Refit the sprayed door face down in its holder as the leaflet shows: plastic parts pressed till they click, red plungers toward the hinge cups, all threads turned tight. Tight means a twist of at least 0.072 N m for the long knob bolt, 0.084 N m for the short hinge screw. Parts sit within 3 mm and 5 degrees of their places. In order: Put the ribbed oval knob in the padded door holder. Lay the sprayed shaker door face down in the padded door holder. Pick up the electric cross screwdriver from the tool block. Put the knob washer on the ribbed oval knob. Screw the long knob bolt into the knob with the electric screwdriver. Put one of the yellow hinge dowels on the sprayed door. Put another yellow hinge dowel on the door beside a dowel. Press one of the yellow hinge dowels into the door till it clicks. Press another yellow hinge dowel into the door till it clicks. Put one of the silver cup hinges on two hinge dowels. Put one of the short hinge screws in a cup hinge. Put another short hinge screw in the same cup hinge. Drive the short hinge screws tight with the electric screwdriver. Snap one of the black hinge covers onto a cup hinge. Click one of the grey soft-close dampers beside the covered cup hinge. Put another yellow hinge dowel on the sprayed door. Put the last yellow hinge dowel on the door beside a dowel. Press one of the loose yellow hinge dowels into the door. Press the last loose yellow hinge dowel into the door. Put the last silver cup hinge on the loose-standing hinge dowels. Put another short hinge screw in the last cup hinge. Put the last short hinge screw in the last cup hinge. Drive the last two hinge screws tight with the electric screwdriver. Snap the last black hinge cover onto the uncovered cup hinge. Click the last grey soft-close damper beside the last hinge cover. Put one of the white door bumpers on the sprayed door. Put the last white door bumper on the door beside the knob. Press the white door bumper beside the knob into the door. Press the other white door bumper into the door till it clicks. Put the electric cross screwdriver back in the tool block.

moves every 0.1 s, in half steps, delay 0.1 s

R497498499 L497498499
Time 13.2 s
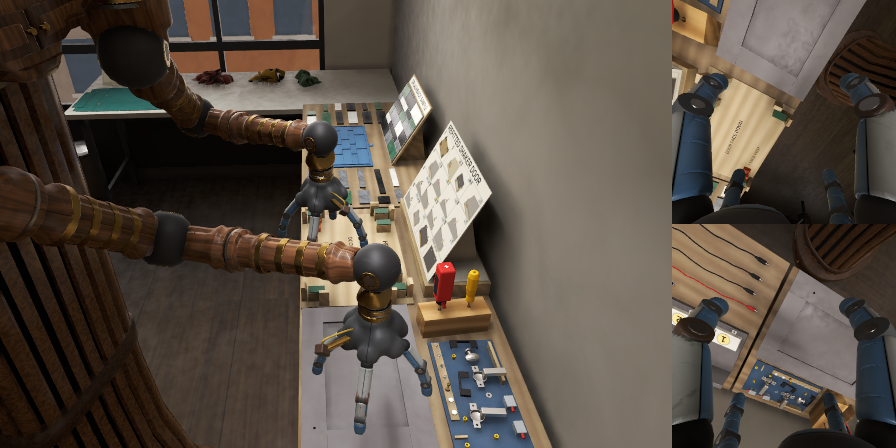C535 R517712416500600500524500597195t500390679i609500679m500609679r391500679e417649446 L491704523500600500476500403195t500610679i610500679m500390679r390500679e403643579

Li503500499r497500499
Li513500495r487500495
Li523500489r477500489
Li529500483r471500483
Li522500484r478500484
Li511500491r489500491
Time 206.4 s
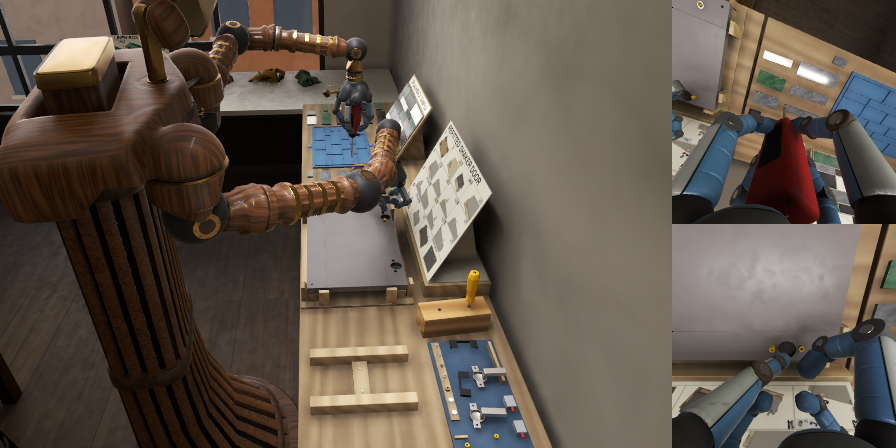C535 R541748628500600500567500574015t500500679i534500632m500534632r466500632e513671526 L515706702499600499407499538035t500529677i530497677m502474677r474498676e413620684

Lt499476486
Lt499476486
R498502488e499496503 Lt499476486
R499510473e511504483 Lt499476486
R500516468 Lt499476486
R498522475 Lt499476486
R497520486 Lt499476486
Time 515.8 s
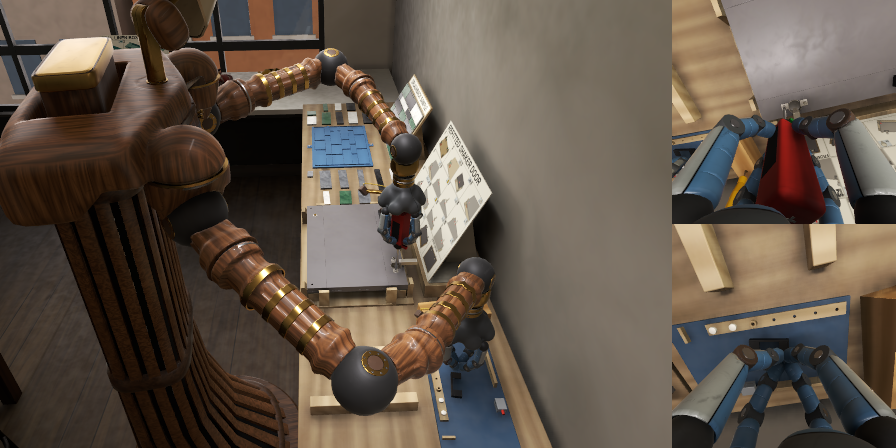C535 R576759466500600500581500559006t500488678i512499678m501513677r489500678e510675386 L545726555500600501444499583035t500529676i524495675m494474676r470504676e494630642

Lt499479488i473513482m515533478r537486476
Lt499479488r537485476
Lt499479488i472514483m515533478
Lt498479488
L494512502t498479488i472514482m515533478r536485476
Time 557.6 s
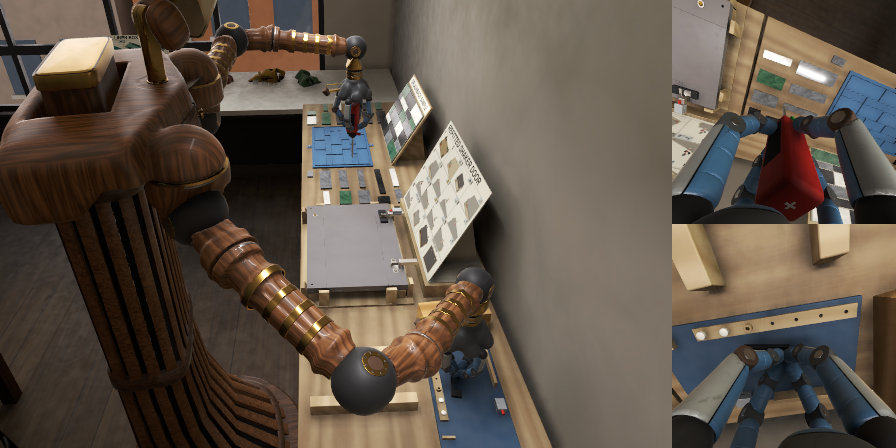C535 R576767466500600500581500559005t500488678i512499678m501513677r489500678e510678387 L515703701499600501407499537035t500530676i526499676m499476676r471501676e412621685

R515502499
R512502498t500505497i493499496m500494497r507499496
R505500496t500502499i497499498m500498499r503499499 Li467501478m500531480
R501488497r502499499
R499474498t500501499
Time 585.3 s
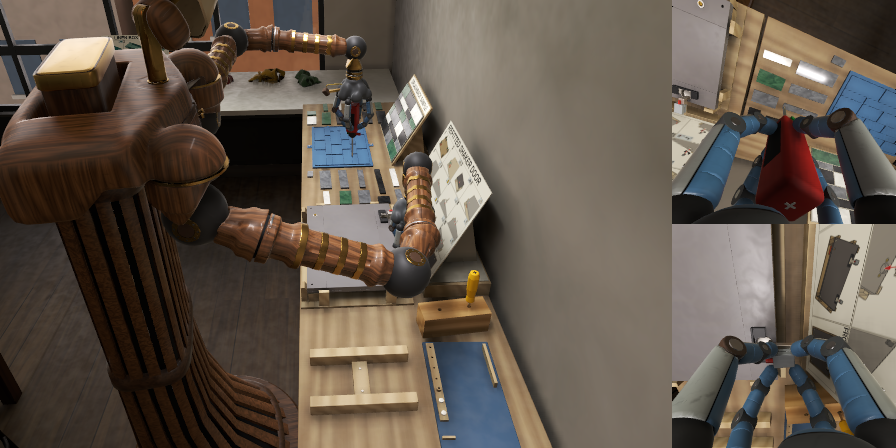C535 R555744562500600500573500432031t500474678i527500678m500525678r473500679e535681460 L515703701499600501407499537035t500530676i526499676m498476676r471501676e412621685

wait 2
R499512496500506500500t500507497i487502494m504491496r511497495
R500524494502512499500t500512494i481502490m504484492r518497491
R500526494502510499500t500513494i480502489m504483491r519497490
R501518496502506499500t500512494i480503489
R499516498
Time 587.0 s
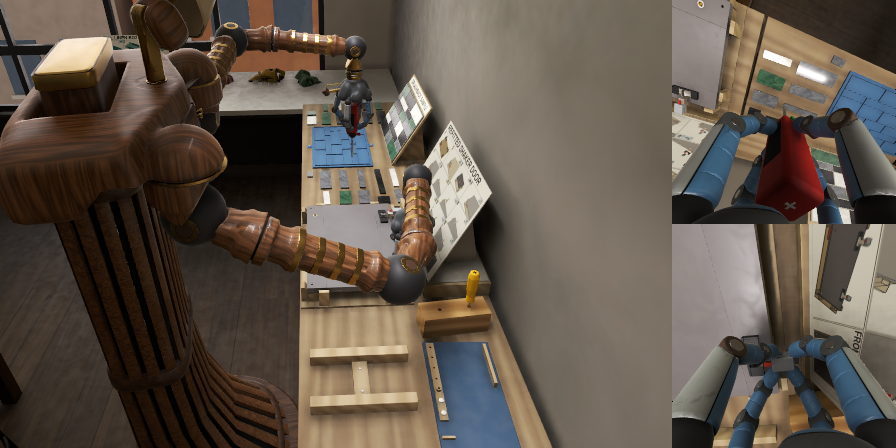C535 R556753562500600501567501426024t500477676i524497676m496521676r476505677e533686459 L515704701499600501407499537035t500530676i526499676m498476676r471501676e412621685

hold
hold
hold
R494510496
R494502496
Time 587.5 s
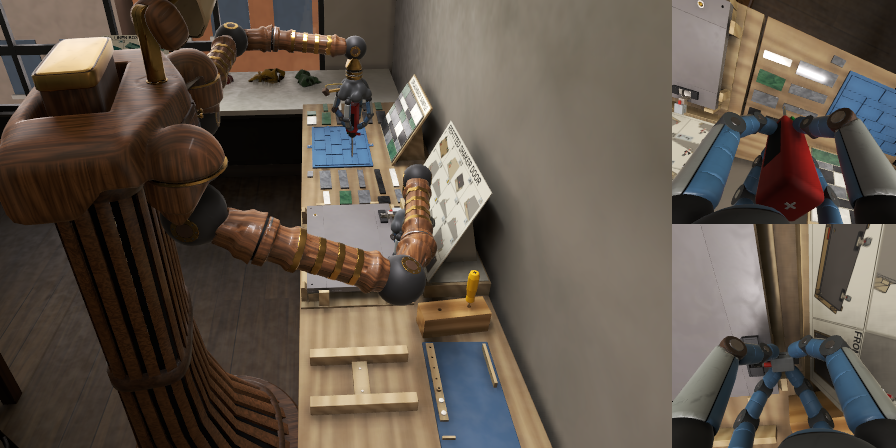C535 R556752562500600501567501426024t500477676i524497676m496521676r476505677e533686459 L515703701499600501407499537035t500530676i526499676m498476676r471501676e412621685

R494496496
R494490496
R494490496
hold
hold
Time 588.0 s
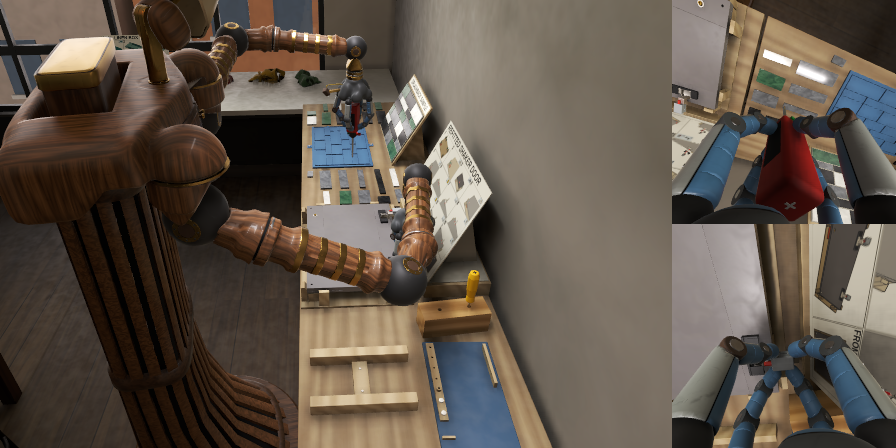C535 R556752562500600501567500426025t500476677i525497676m496521676r476505677e533686459 L515704701499600501407499537035t500530676i526499676m498476676r471501676e412621685

hold
hold
R497496497
R497500497t500508496i487502494m503489494r512496494
Rt500503499i496501498m501496498r504499498
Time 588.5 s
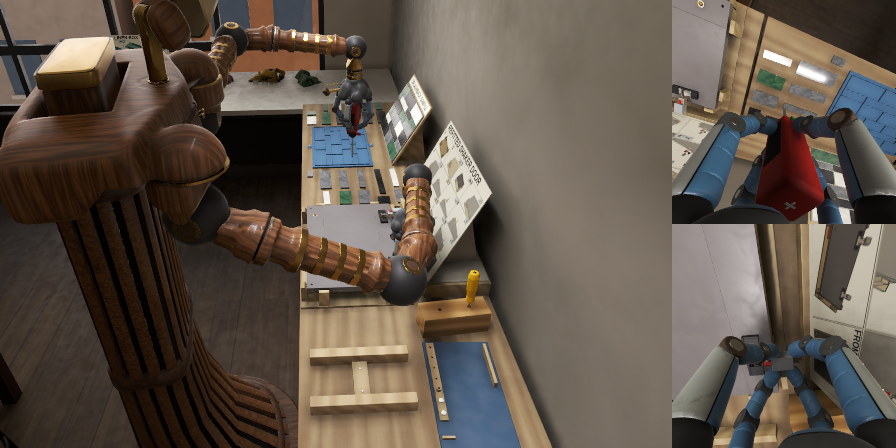C535 R556752562500600501567500426025t500476677i525497676m496521676r476505677e533686459 L515703701499600501407499537035t500530676i526499676m498476676r471501676e411621685

R497500497t500499500i501500500m500501500r499500500
Rt500499500i501500500m500501500r499500500
Rt500498500i502500500m500502500r498499500
Rt500497500i502500500m501502500r498499500
Rt500495500i505501500m501507500r494498500
Rt500494501i507502501m503508501r493496501
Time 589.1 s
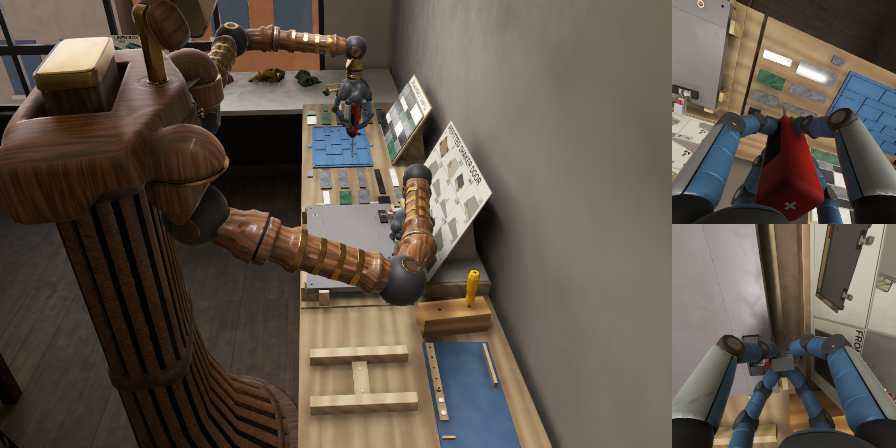C535 R555752562500600500568500426032t500473677i528497677m496524677r473505677e533686459 L515704701499600501407499537035t500530676i526499676m498476676r471501676e412621685

Ri505502502m503508502
Rt500497501i502502502r497497501
hold
Ri500501500
R497494499
R497476499m501501500
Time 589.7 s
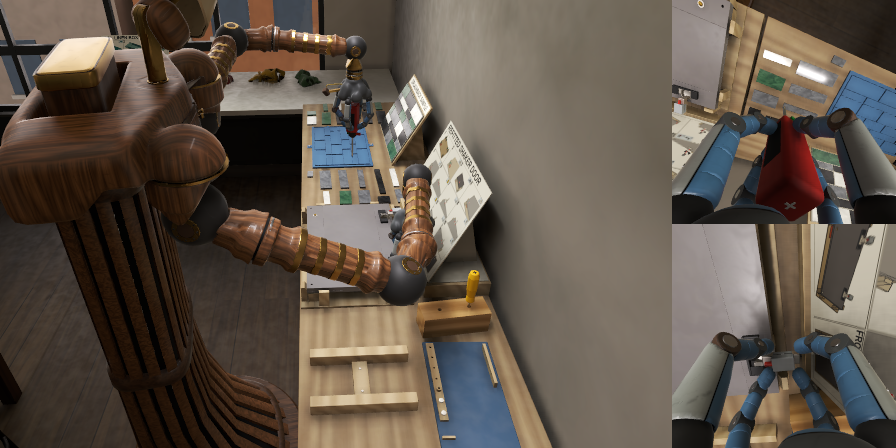C535 R555752562500600500568500426046t500467679i533500679m499533678r467501678e533686459 L515703701499600501407499537035t500530676i526499676m498476676r471501676e412621685

R494456494e509478501
R478448478e507480485
R461454461e503492467
R451468450e498504458
R445482447e494510458
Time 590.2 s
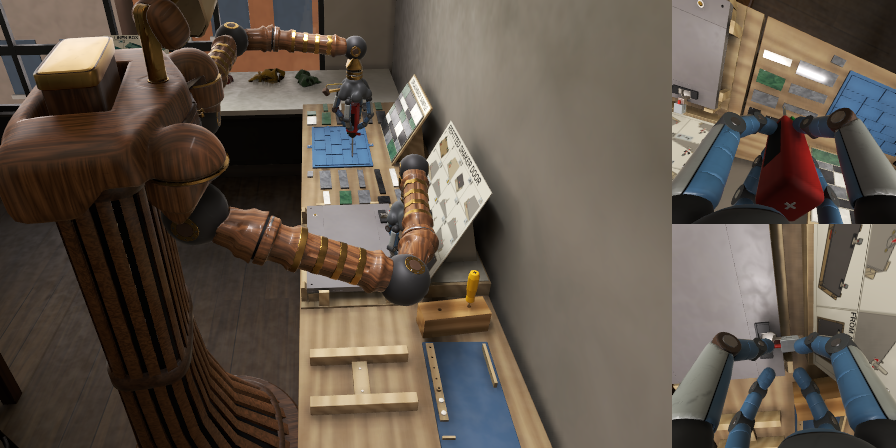C535 R551742558500600501568500426047t500467679i534500678m500534678r467501678e534683454 L515704701499600501407499537035t500530676i526499676m498476676r471501676e412621685

R453492457e493510467
R469496471
R484498484
hold
hold
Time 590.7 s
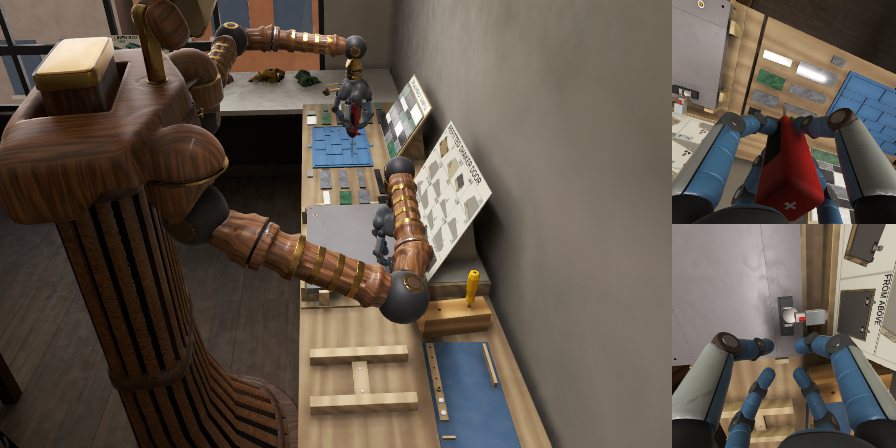C535 R541740549500600501568500426047t500467679i534500678m500534678r467501678e533685445 L515703701499600501407499537035t500530676i526499676m498476676r471501676e412621685

hold
R497498497t500499501i501500501m500501501r499499501
Rt500489504i516500505m500511504r484499505
Rt500465507i550500507m500535507r450500507
Rt500446504i578500496m500559503r421500496
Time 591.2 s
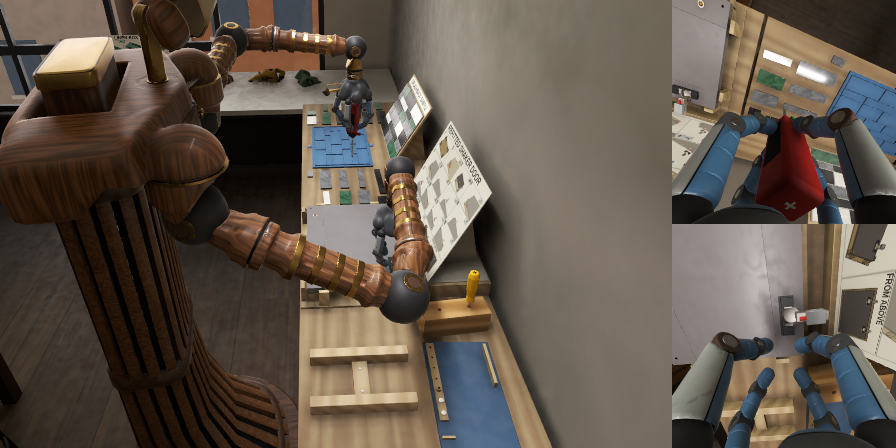C535 R541740548500600500568500426054t500463680i538500680m500537680r463500680e533685445 L515703701499600501407499537035t500530676i526499676m498476676r471501676e412621685

Rt500445497i583500480m500561496r416500480
Rt500461493m500542493r445500479
Rt500479494
Ri515500489r485500488
Ri511500492r489500491
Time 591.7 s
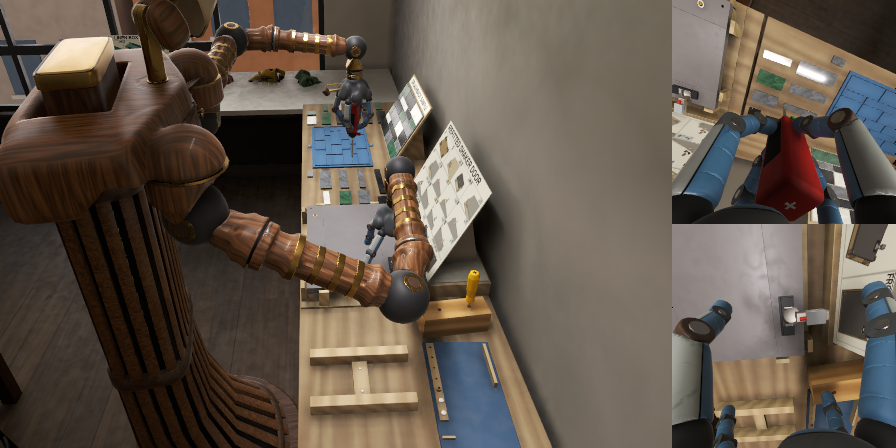C535 R541740549500600500568500426195t500393680i634500667m500608680r365500667e533685445 L515704701499600501407499537035t500530676i526499676m498476676r471501676e412621685

Ri509500493
Rr496500497
R499490496
R499482496
R499474498e513468502
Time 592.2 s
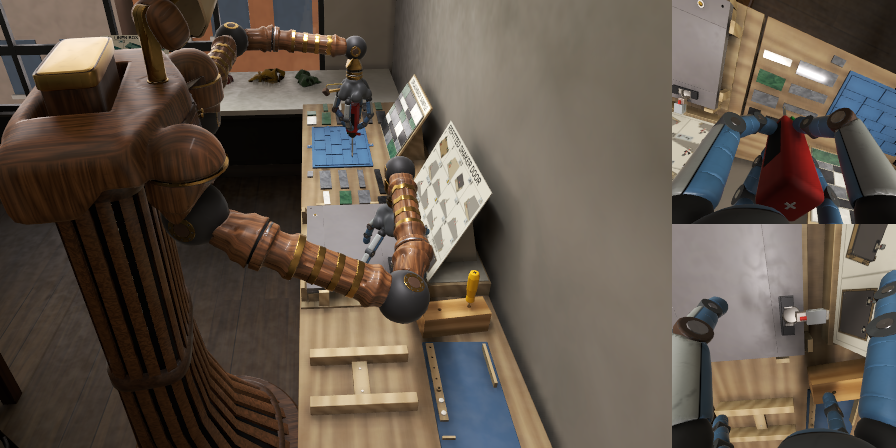C535 R541739548500600500568500426195t500390679i646500658m500610679r354500657e533685445 L515704701499600501407499537035t500530676i526499676m498476676r471501676e412621685

R499470496t500504500m500497500e519450500
R499466492500498500500t500509500m500492500e516456497
R501470485500494500500t500512500m500489500e508474493
R503482473500490500500t500510500m500490499e502488482
R505496465500486500500t500507500m500490499
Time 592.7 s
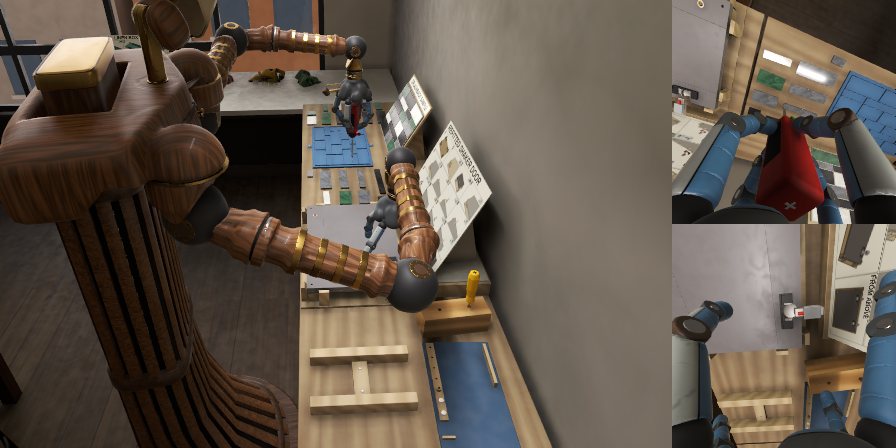C535 R541732547500600500569500428182t500399679i646500658m500601680r354500657e536676443 L515704701499600501407499537035t500530676i526499676m498476676r471501676e412621685

R505506460501484502500t500505500m500489500
R506508458501484502500t500505500m500488500
R506510458500484500500t500506500m500488500
R507510459500484500500t500508500m500488500
R507508459500484500500t500508500m500488500e493494468
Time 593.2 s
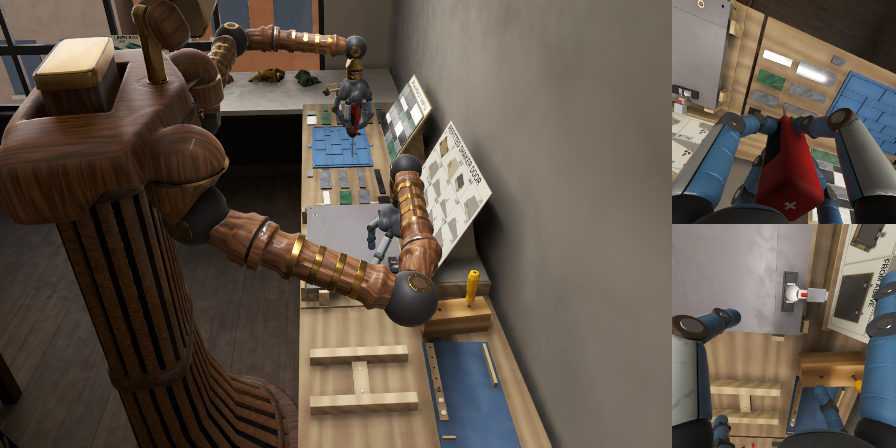C535 R544733537500600501579501439153t500410679i646500658m500583679r354500657e534677433 L515703701499600501407499537035t500530676i526499676m498476676r471501676e412621685

R507508459500482500500t500508500m500488500
R506510458500482500500t500508500m500488500
R506510458500484500500t500508500m500488500
R506510458500484500500t500508500m500488500
R507510459500484500500t500508500m500488500
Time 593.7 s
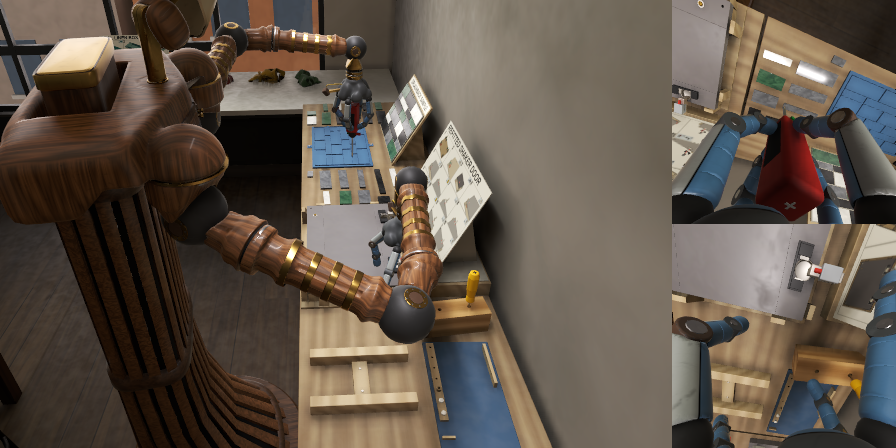C535 R546736526500600501588501453122t500424679i646500658m500565679r354500657e531677423 L515704701499600501407499537035t500530676i526499676m498476676r471501676e412621685

R507508459499484498500t500511500m500488500e492492471
R506508458497484499500t500512500m500488499e492490471
R506510458498484501500t500512500m500488494e490494472
R507510459500484500500t500512500m500488490
R507508459500484500500t500512500m500489488
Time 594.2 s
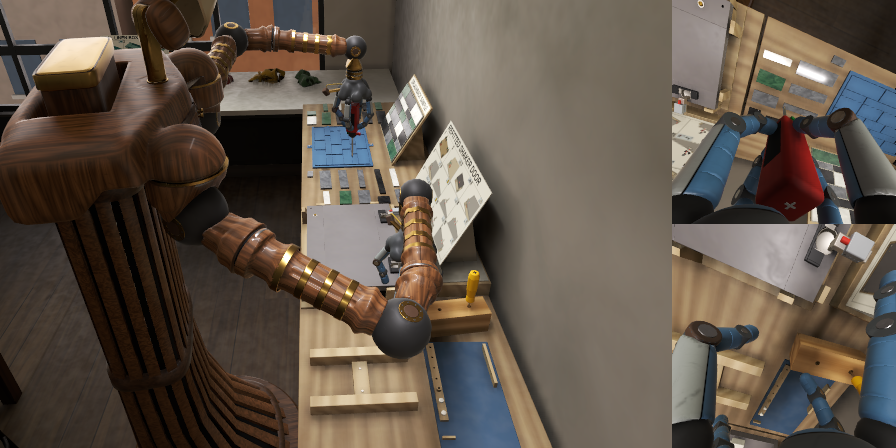C535 R548739516500600500595500467086t500441679i646500658m500546677r354500657e528675413 L515703701499600501407499537035t500530676i526499676m498476676r471501676e412621685

R506508458500482500500t500512496m500488490
R506510458500482500500t500512491m500489494
R506510458500484500500t500510489m500490497
R506510458500484500500t500512488e486492473
R507510459500484500500t500512493m500495500
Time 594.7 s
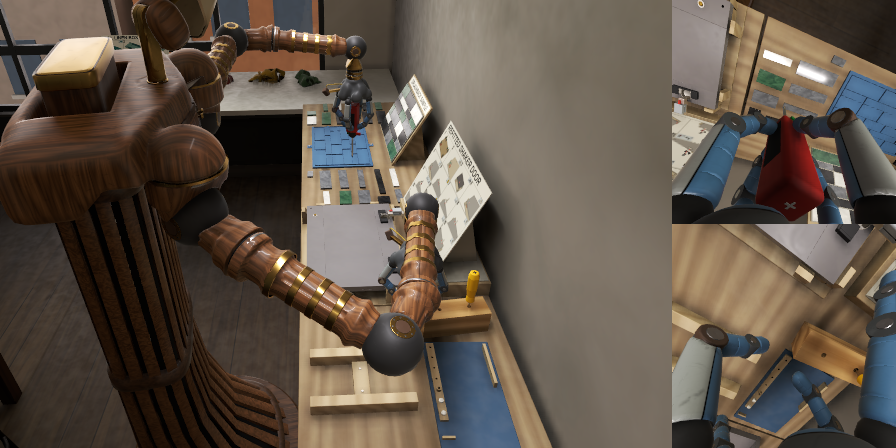C535 R550742505500600500599500484047t500461670i646500658m500528663r354500657e523675403 L515703701499600501407499537035t500530676i526499676m498476676r471501676e412621685

R509510459500484500500m500495500
R506510458500484500500t500505499m500495500
R506510458500484500500t500504500m500497500
R506510458500484500500t500504500
R507508459500484500500t500506500e488490477
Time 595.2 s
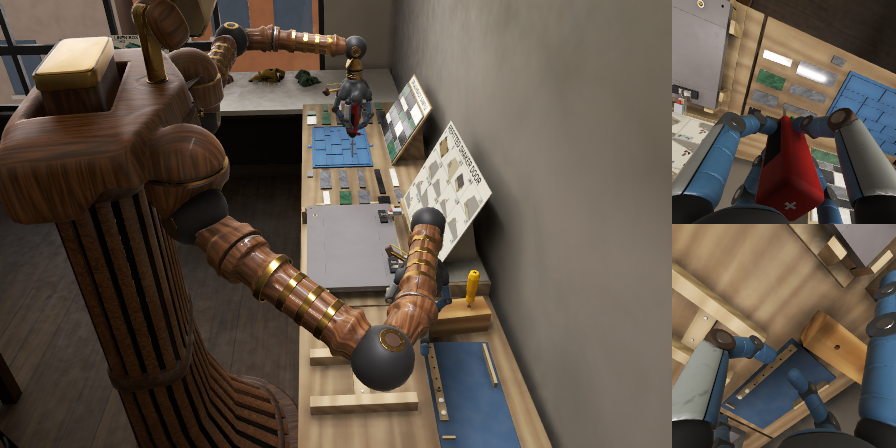C535 R553745494500600501600500500027t500474663i646500658m500520663r354500657e518674395 L515704701499600501407499537035t500530676i526499676m498476676r471501676e412621685

R507508459500484500500t500502498i499500500m500497498r501500501
R507510459500484500500t500504496i497500503m500492495r505500504
R506510458499482498500t500502500i502500498m500501500r500501500
R506510458499482498500m500503502r499500499
R506510458500484500500i503500497
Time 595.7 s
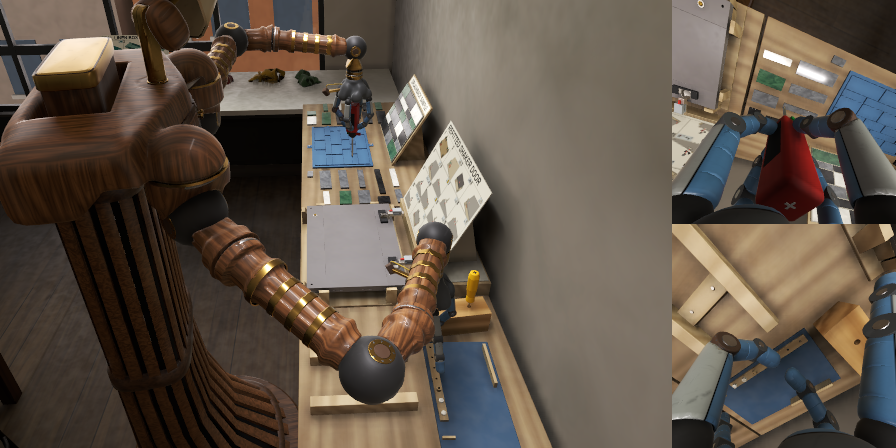C535 R555748483500600500599500516016t500480661i643500660m500516660r357500660e513672387 L515703701499600501407499537035t500530676i526499676m498476676r471501676e412621685

R506510458500484500500e487488481
R507510459500484500500r499500499
R507508459500484500500
R507508459500484500500
R506510458500484500500
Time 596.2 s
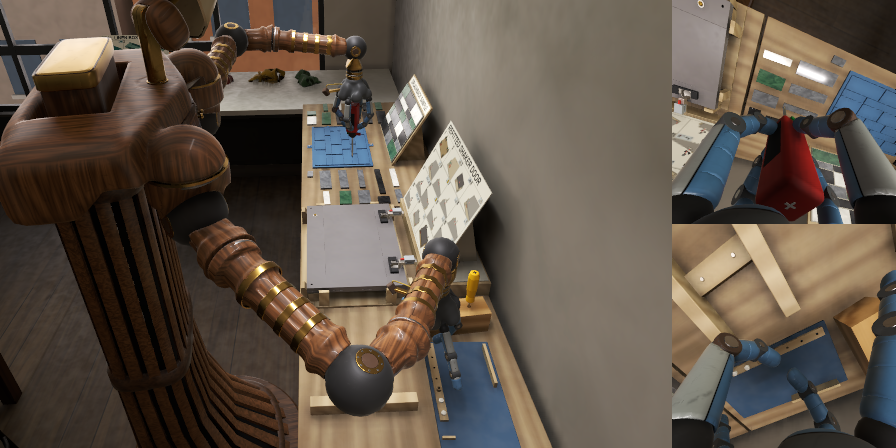C535 R558751472500600500595500532020t500480663i646500657m500520663r354500658e508670381 L515704701499600501407499537035t500530676i526499676m498476676r471501676e412621685

R506510458500484500500
R506510458500482500500
R506510458499484498500
R507510459499484498500e489488487
R507510459500484500500
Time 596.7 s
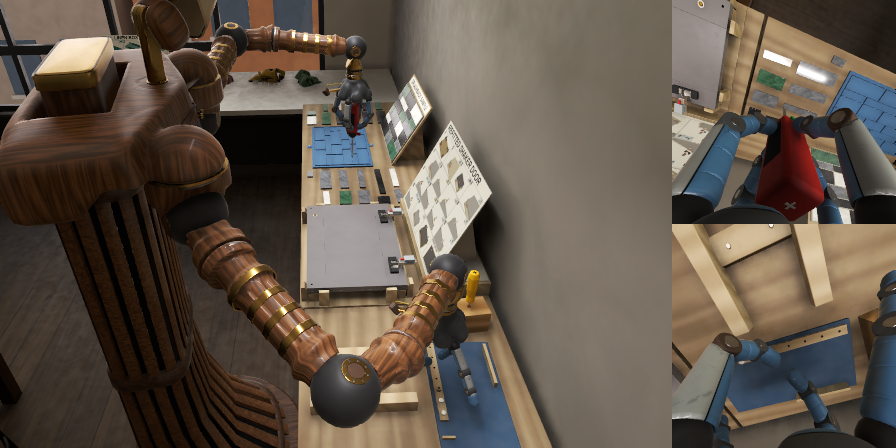C535 R560754461500600500588500547020t500480663i646500657m500520663r354500657e502669375 L515703701499600501407499537035t500530676i526499676m498476676r471501676e412621685

R505510460500484500500
R505510460500484500500
R506508462500484500500
R505508466500486500500 Li467500478m500529482
R503512471500490500500
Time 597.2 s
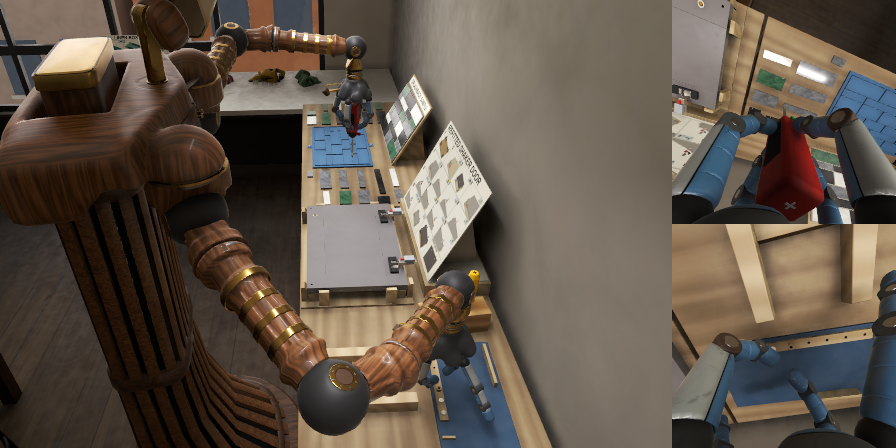C535 R562757451500600500580500560020t500480663i646500657m500520663r354500657e498667371 L515703701499600501407499537035t500530676i526499676m498476676r471501676e412621685

R503516478500492500500
R500518487
R499518496
R499516498
R499510498
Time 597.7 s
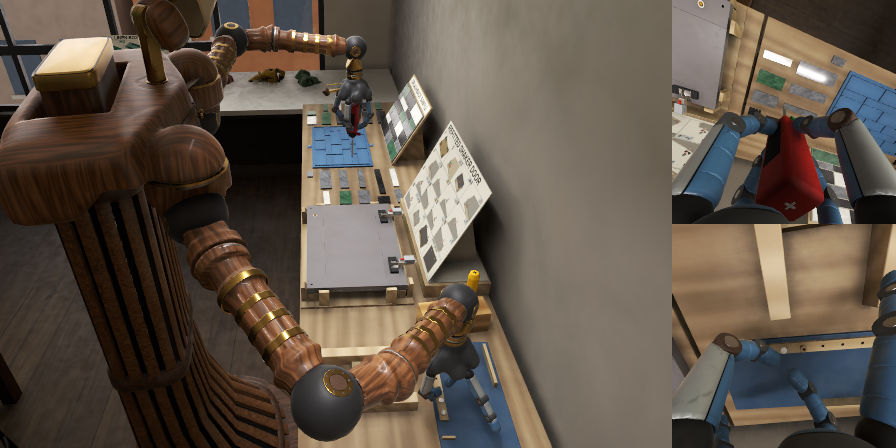C535 R563761447499600500576500565020t500480663i646500657m500520663r354500657e496669370 L515703701499600501407499537035t500530676i526499676m498475676r471501676e412621685

R497504499
hold
R497500499
hold
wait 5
R499514498e506504506
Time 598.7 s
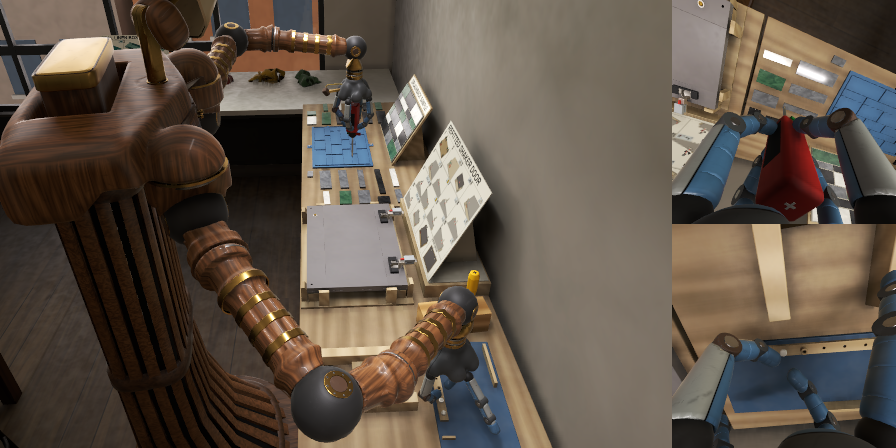C535 R563763447500600500576500565020t500480663i646500657m500520663r354500657e495670370 L515703701499600501407499537035t500530676i526499676m498475676r471501676e412621685

R501530496e508510510
R499530496
R499520498
R499516498499500498500
R497514497
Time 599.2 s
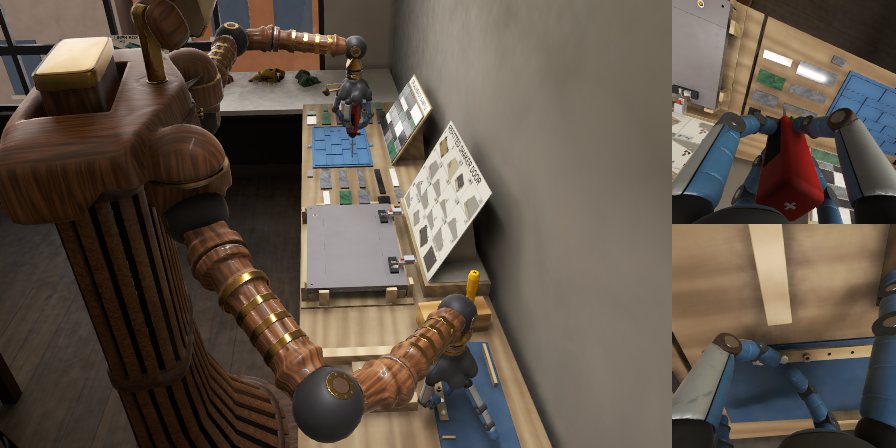C535 R563769446499600500576500565020t500480663i646500657m500520663r354500657e496672371 L515703701499600501407499537035t500530676i526499676m498475676r471501676e412621685

R497508497
hold
hold
Rt500505500m500495500
hold
Rt500505500m500495500
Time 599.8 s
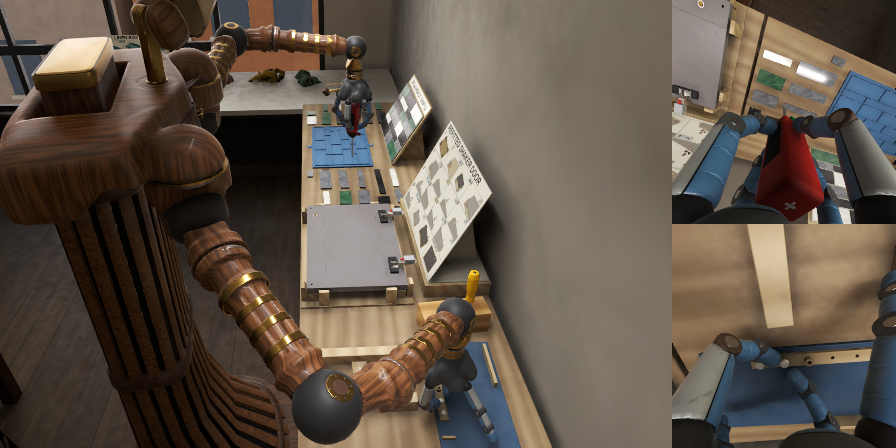C535 R563771446500600500576500565018t500482663i646500657m500519663r354500657e496673371 L515703701499600501407499537035t500530676i526499676m498475676r471501676e412621685

Rt500505500m500495500
Rt500505500m500495500
Rt500505500m500495500
Rt500500499m500498498
Rt500501498i496500503m500497497r504500503
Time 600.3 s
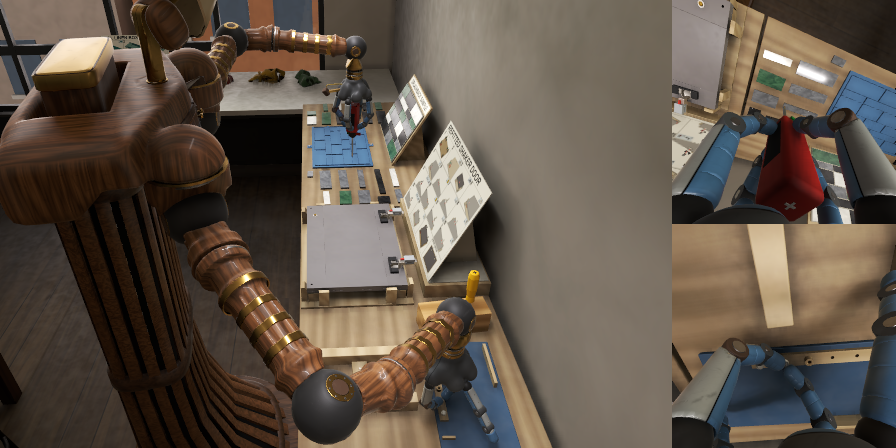C535 R563771446500600500576500565004t500489664i646500657m500513664r354500657e496673371 L515703701499600501407499537035t500530676i526499676m498475676r471501676e412621685

Ri494500505r506500505
Ri494500505r506500505
Ri496500504r505500504
Ri496500503
hold
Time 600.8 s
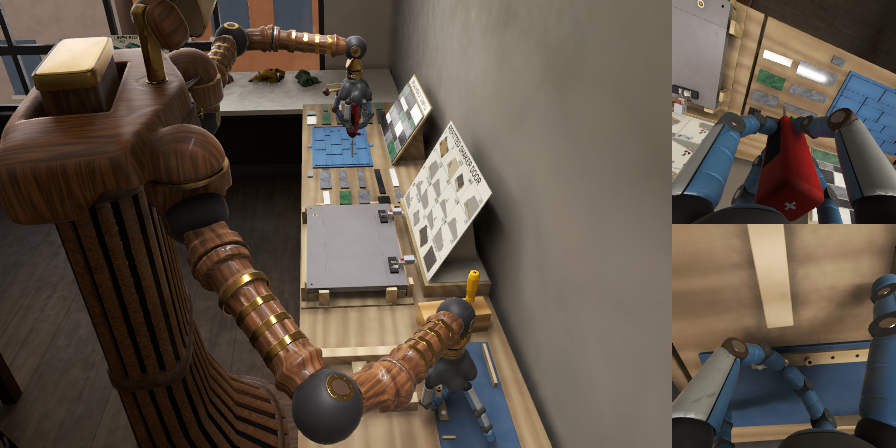C535 R563771446500600500576500565005t500488663i640500662m500512663r361500663e496673371 L515703701499600501407499537035t500530676i526499676m498475676r471501676e412621685

R497488499
R497472499r501500501
R496460501 Lt499477487i467502479
R493458505
R483462517500496500500
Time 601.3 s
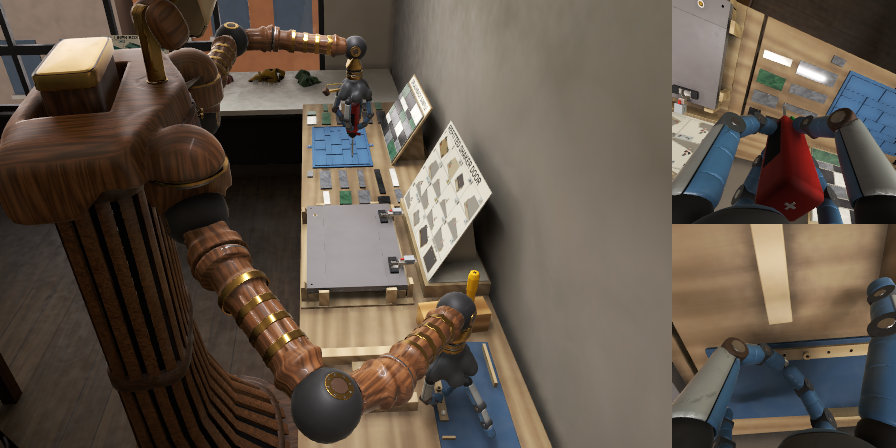C535 R563766447500600500576500565005t500488663i637500665m500512663r362500664e495671370 L515703701499600501407499537035t500530676i526499676m498475676r471501676e412621685

R468474535500492500500e515484505
R452484555501490502500
R437486569501486502500
R429486576500484500500
R428488578500486500500e531508529
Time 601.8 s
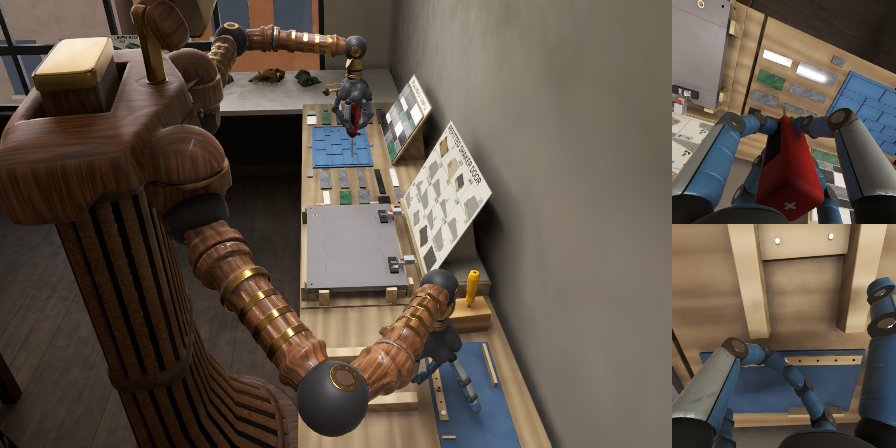C535 R553759458500600500571500571005t500488663i637500665m500512663r363500665e498668371 L515703701499600501407499537035t500530676i526499676m499476676r471501676e412621685

R428488580501486502500e538508535
R428488580501484502500e542508540
R428488580501484502500
R428488578501484502500
R428486578501486502500
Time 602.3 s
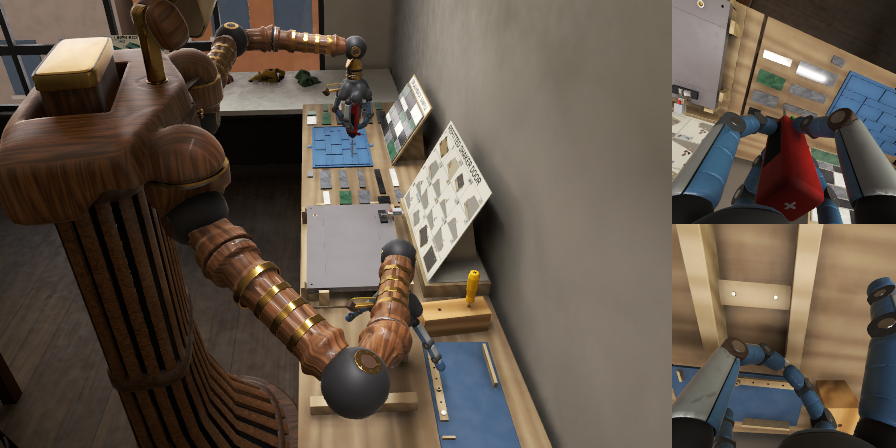C535 R533756481500600499560500580005t500488663i637500665m500512663r363500665e508670381 L515704701499600501407499537035t500530676i526499676m499476676r471501676e412621685

R428486578502486499500
R428488578502484499500e549516572
R428488578501484502500e552514581
R428486578501484502500e550518593
R428486578501484502500e546520596
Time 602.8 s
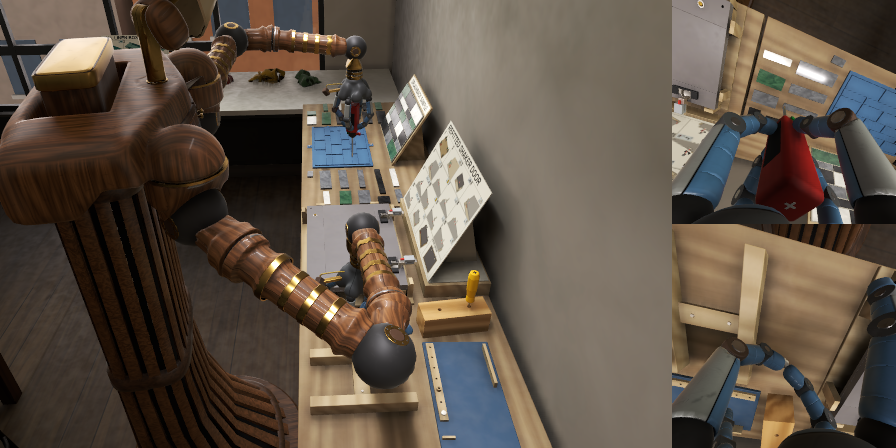C535 R514752503500600500548500588005t500488663i637500665m500512663r363500665e521675399 L515703701499600501407499537035t500530676i526499676m499476676r471501676e412621685

R428486580503484501500e541518600
R428488578500486500500
R428488578500486500500
R428488578503484501500
R432490573503484501500
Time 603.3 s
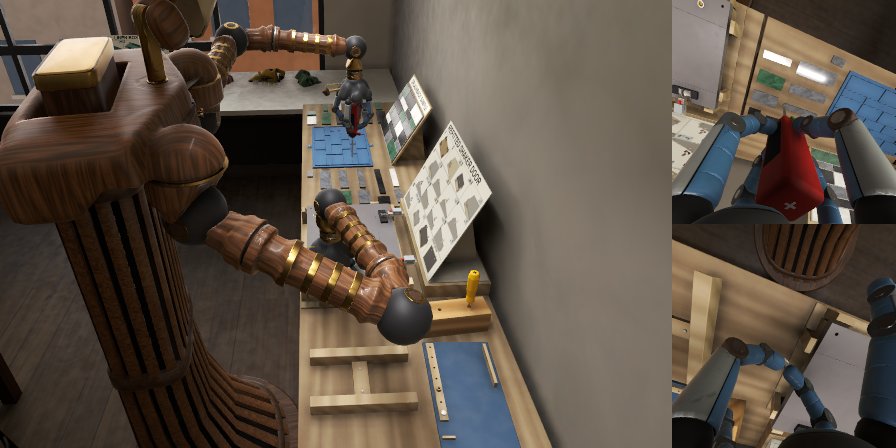C535 R494749525500600499535501594005t500488663i637500665m500512663r363500665e532681429 L515704701499600501407499537035t500530676i526499676m499476676r471501676e412621685

R440494564500488500500
R456506545500492500500e505508575
R479522518
R494524502503498501500
R499512496
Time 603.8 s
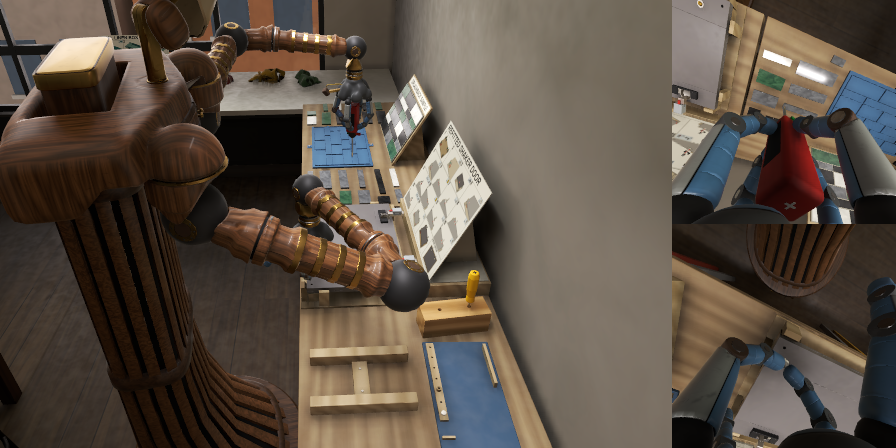C535 R481750540500600498526501597005t500488663i637500665m500512663r363500665e534684451 L515704701499600501407499537035t500530676i526499676m499476676r471501676e412621685

hold
hold
hold
hold
hold
